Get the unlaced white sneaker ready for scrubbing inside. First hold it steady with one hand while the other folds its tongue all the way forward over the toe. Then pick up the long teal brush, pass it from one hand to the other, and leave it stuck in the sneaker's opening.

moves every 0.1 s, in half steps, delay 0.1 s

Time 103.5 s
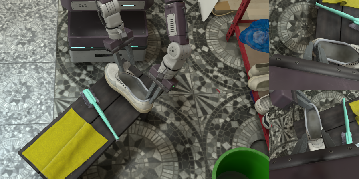C560 R512794448528590466424499435045e466697515 L536812419468591472434500575013e548722494

hold
hold
R500498498502500500500
R511494488
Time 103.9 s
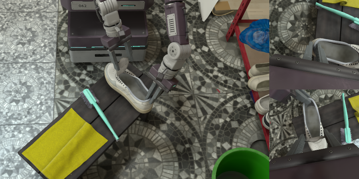C560 R510795451527591468424499435062e464696517 L536812419468591472434500575013e548722494

R519494477
R516494481
R508494489
hold
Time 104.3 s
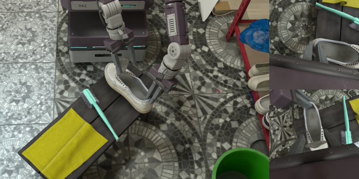C560 R513794447527591468424500435062e466698514 L536812419468591472434500575013e548722494

R502498498
hold
R500498502500500500460
hold
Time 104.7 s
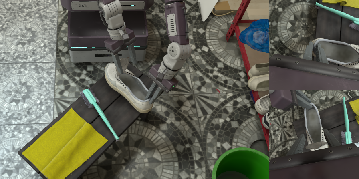C560 R514793446527591468424500435062e466698514 L536812419468591472434500575013e548722494

hold
hold
hold
hold
R492500509
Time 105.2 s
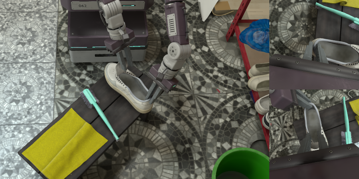C560 R514793447527591468424500435022e466698514 L536812419468591472434500575013e548722494

R478504526
R464506546504500503500
R449506561507500506500
R445514566507500507500
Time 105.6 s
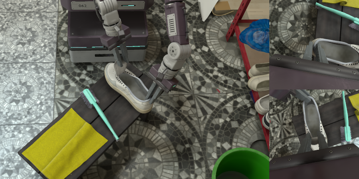C560 R508794453526592470424500435022e464695517 L536812419468591472434500575013e548722494

R449528561509500508500
R457538550509500506500
R465544540507500506500
R475542532505500505500
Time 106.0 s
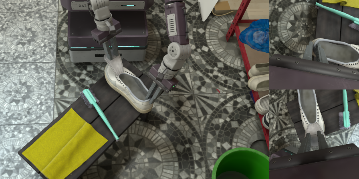C560 R498801465522594474424500435022e460692522 L536812419468591472434500575013e548722494

R483536523
R489524512
R494514507
R497506504
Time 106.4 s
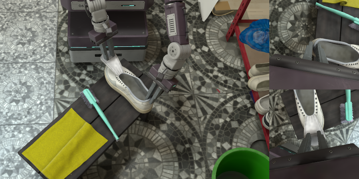C560 R495808469520595476424500435022e461693520 L536812419468591472434500575013e548722494

hold
hold
hold
R498488500 L500498500500500500528
R496478497500500500503
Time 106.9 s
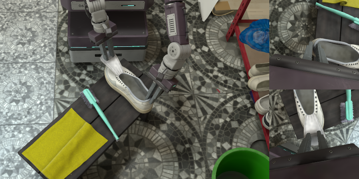C560 R494808469520595476424500435022e461693519 L536812419468591472434500575013e548722494

R493470482500502500500
R488472467500506498506
R481482443498508498500 L503488505
R473496423498510498507 L507478507
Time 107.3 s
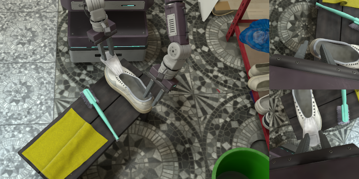C560 R493803465520595476423500437030e459692521 L536812418468591472434500575041e548722494

R468510408496510497500 L508466510498504500500
R466518399495510497506 L507458514496510497500
R466522397491510496500 L501458515493518496500
R466522397489508496505 L493464513491524496500
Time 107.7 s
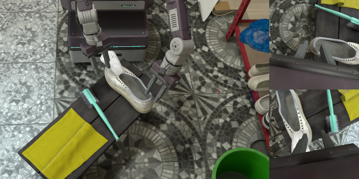C560 R487805447520594473419501442043e458698510 L538806420468591472436502577041e549717497

R468518408489506496500 L486472509489530494500
R473516421491504496500 L482478509487534493500
R481510443490502498500 L480482508485536493500
R487506463492502498500 L480482508485534493500
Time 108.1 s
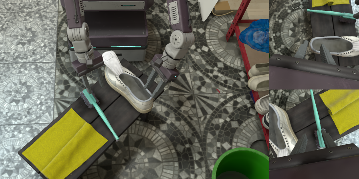C560 R481809427522592467416501446048e455707499 L536800422466590471454511588041e548713500

R494502480 L478482508483534492500
R497500493498500500503 L478482508483534492500
R500498500 L480484508483534492500
L480482506483536492503
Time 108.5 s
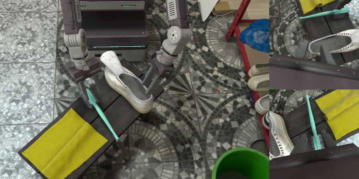C560 R480810422523591464416500446049e454710496 L531796424464588469478524595041e546709502

L480482506485534493500
L480482508483534492500
L480482508483534492500
L480484508483534492500
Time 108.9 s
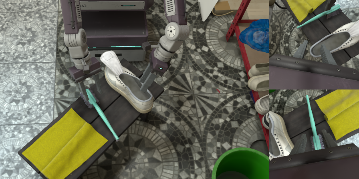C560 R480810422523591464416500446051e454709496 L527793425461586468504536593044e545707504

L480484506481534492500
L478482508481532492500
L478482508482532490500
L480482506482532490500
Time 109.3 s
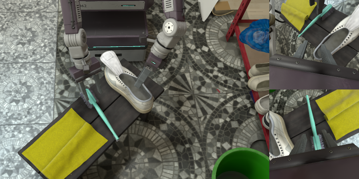C560 R480810422523591464416500446051e454709496 L523790426459585466529547583044e544704506

L482484507483530492500
L484486507485526493500
L489490504489518496500
L493494503493512496500
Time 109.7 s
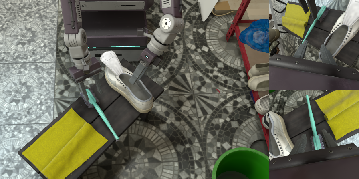C560 R480810422523591464416500446051e454709496 L519787428457583465549554568044e542702509

hold
L498496502
hold
hold
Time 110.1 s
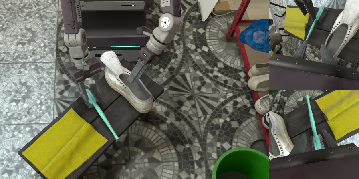C560 R480810422523591464416500446051e454709496 L518786428456583464553555564044e542702509

hold
R503506496
R506518493
R509534488
R512544482
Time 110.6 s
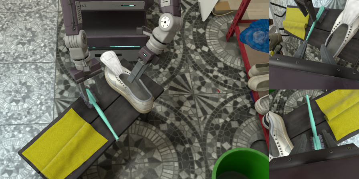C560 R480812421523591464416500446051e455711495 L518786428456583465553555564044e542702509

R513550478
R515550479
R512542482
R509530488
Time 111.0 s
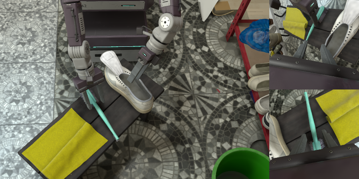C560 R483823417523591465416500446051e457720489 L518786428456583465553555564044e542702509

R506518491
R503512495
hold
hold
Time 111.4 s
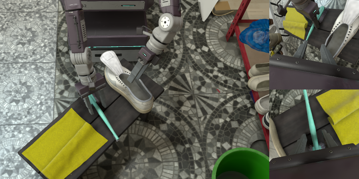C560 R484828415523591464416500446051e458725487 L518786428456583465553555564044e542702509

hold
R500498500500500500460
R500498500500500500460
R500498500500500500460
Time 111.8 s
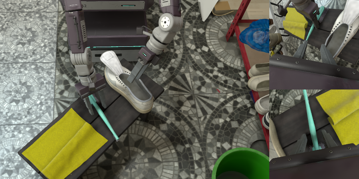C560 R484828415523591464416500446035e458725487 L518786428456583465553555564044e542702509

R500498502500500500481
hold
hold
R500498500
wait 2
R500492500
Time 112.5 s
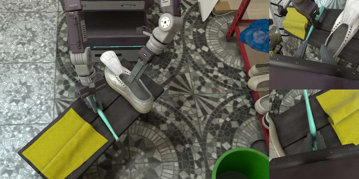C560 R485828415523591464416500446014e458725487 L518786428456583465553555564044e542702509

R500484502
R503470507500498500500
R510456512498494500500
R519444524498488502500
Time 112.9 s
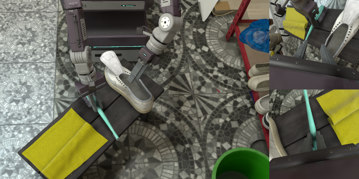C560 R485825415523591464416500445014e458723488 L518786428456583465553555564044e542702509

R527438536498480502500
R535434548496474501500
R542434556494470501500
R538440553494470501500
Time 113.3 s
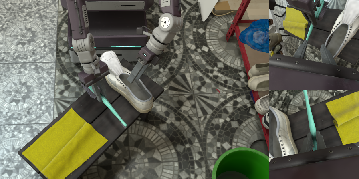C560 R490813422527590465424497435014e459712495 L518786428456583465553555564044e542702509

R533450546496474501500
R524464532496482499500
R516478520498488500500
R508490510
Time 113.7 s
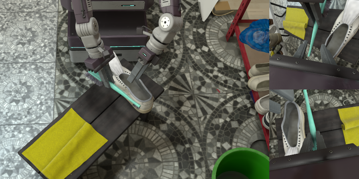C560 R497802431532588466436493423014e459703503 L518786428456583465553555564044e542702509

R502494502500498500500
hold
hold
R500498502
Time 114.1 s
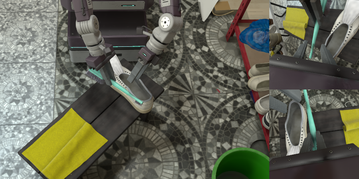C560 R498801433533588466439493421014e459703504 L518786428456583465553555564044e542702509

L496504499
L491516494
L484530489
L477544483
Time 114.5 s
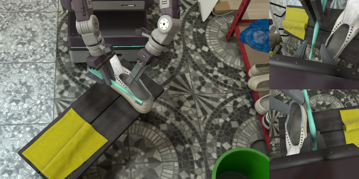C560 R498801433533588466439493421014e459703504 L517788427456583465553555564044e542702508

L473548480
L473544480
L480532486
L488520491
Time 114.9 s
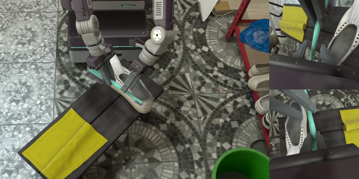C560 R498801433533588466439493421014e459703504 L511798423456583465553555564044e539708502

L493510494
hold
hold
L500498502500500500460
L500498502500500500460
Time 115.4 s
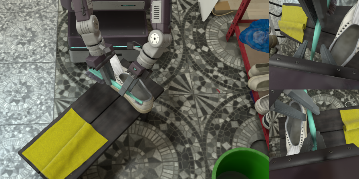C560 R498801433533588466439493421014e459703504 L510800422456583465553555564044e539711500

L500498500500500500460
L500498500500500500482
hold
hold
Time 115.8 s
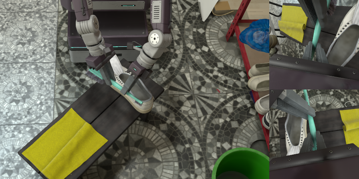C560 R498801433533588466438493422014e459703504 L510800422456583465553555564014e539711500

hold
R500498502500498500500
hold
hold
R500498500500500500536
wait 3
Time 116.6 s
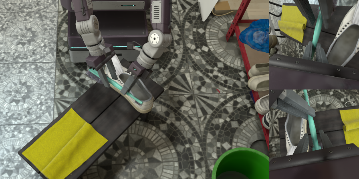C560 R498801433533588466438493422050e459703504 L510800422456583465553555564014e539711500

R500496502
R497488505
R489474512
R474456519
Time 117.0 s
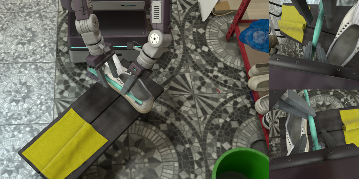C560 R497799433533588466438493421050e459702505 L510800422456583465553555564014e539711500

R458442526 L502496500
R445442529 L509492498498502500500
R439450528 L518488493495504497500
R448464522 L535480487491506492500
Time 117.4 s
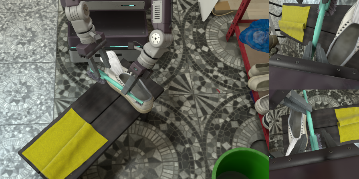C560 R488788438534588466438493422050e453695513 L511800421456583464554556563014e539711500

R464478515 L551470482488508487500
R482490507 L566460475485510483500
R493496503 L576454471484512478500
L582452468483512476500
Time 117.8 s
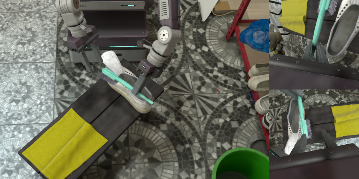C560 R481784441534588466439493421050e449692518 L523793417463583460564555554014e542709501

L582454470483512476500
L571458474484510476500
L558466477488508481500
L540476484493504486500
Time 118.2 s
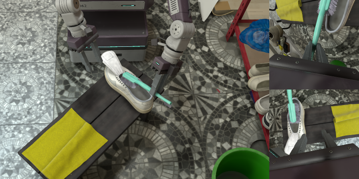C560 R481784441533588466438493421050e449692518 L539784411473584453577548542014e546708503

L526484491496502491500
L511492496
hold
L500498502
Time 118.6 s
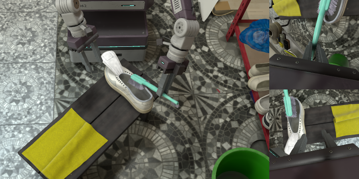C560 R481784441533588466438493421050e449692518 L544782409477584451580545539014e548708503

hold
hold
L498504502500502500500
L498512502
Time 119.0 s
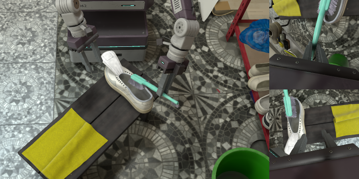C560 R481784441533588466438493421050e449692518 L544782409477584451580545539014e548708503

L497526504
L494538507502500502500
L492548509504500503500
L492550511504500503500
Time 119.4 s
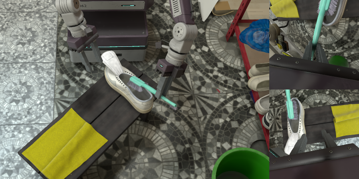C560 R481784441533588466438493421050e449692518 L543788410476584452580545539014e548710502

L492550511504500503500
L494548511505500503500
L494544511507500506500
L494538509505500505500
